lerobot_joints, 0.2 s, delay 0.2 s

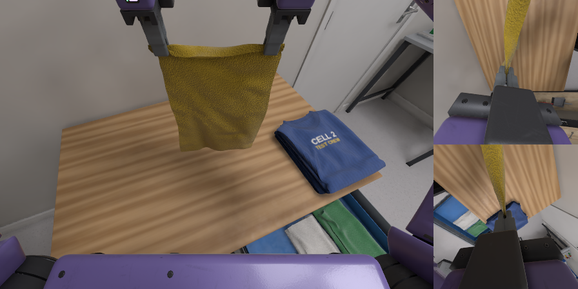R joints 127 30 94 85 -16 -139 23, 480 -109 1302, 20 0 -98, 98 0 20, 4. L joints 149 27 64 85 -11 -114 -2, 479 112 1301, 20 0 -98, -98 0 -20, 7. Torso joints 777. Base. Head 0 56. Camera 121 0 1481, 56 0 -83, 0 -100 0
{"right_j1.pos": 127.1, "right_j2.pos": 29.9, "right_j3.pos": 94.5, "right_j4.pos": 84.8, "right_j5.pos": -15.6, "right_j6.pos": -138.9, "right_j7.pos": 22.6, "right_grip.pos": 5, "left_j1.pos": 149.2, "left_j2.pos": 26.9, "left_j3.pos": 64.4, "left_j4.pos": 85.4, "left_j5.pos": -11.1, "left_j6.pos": -114.3, "left_j7.pos": -2.1, "left_grip.pos": 7, "t1.pos": 777.3, "forward.pos": 0.0, "left.pos": 0.0, "turn_left.pos": 0.0, "pan.pos": 0.0, "tilt.pos": 55.9}

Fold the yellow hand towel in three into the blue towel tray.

{"right_j1.pos": 127.0, "right_j2.pos": 30.1, "right_j3.pos": 94.7, "right_j4.pos": 85.1, "right_j5.pos": -15.7, "right_j6.pos": -138.8, "right_j7.pos": 22.3, "right_grip.pos": 0, "left_j1.pos": 149.3, "left_j2.pos": 26.7, "left_j3.pos": 64.4, "left_j4.pos": 85.2, "left_j5.pos": -10.9, "left_j6.pos": -114.5, "left_j7.pos": -2.0, "left_grip.pos": 7, "t1.pos": 777.4, "forward.pos": 0.0, "left.pos": 0.0, "turn_left.pos": 0.0, "pan.pos": 0.0, "tilt.pos": 55.9}
